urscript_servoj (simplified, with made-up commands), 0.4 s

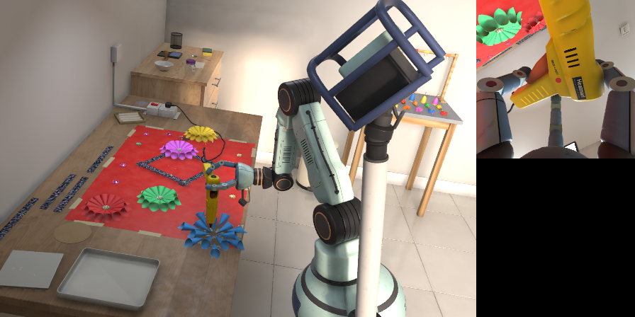R joints 60 31 135 -69 -92 -19, 373 -258 929, 98 17 -8, -2 51 86, 72, tips 0 -50 146, 60 32 147, -11 7 145. Torso joints 158. Base. Camera 218 1137 1722, 4 -89 -45, -99 -11 13
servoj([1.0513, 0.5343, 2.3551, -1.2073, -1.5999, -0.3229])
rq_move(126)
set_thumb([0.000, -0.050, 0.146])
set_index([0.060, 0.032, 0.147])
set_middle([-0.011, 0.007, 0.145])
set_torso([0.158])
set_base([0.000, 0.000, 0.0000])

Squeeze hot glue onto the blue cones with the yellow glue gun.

servoj([1.0387, 0.5276, 2.3597, -1.1954, -1.5952, -0.3194])
rq_move(150)
set_thumb([-0.001, -0.040, 0.145])
set_index([0.054, 0.028, 0.149])
set_middle([-0.010, 0.001, 0.143])
set_base([0.000, 0.000, -0.0001])
